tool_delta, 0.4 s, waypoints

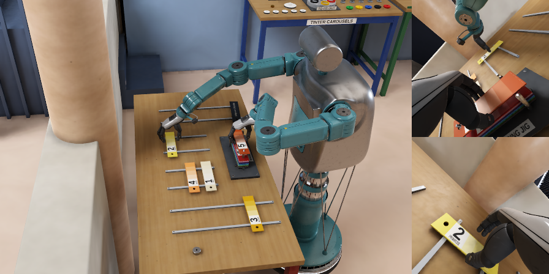R -134 1292 1656, 0 100 0, -99 0 -15, 51, tips 15 14 124, 21 80 125, 4 80 126. L 185 1231 1583, 0 100 -2, 98 0 18, 40, tips 15 -18 124, 21 -72 125, 4 -74 125. Base. Camera 1333, 2 61 79, 100 -2 0

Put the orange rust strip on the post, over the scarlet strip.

R500500500500500500501t500500500i500500500m500500500 L500500503500500500485t501484497i499511498m500505499 B500500500
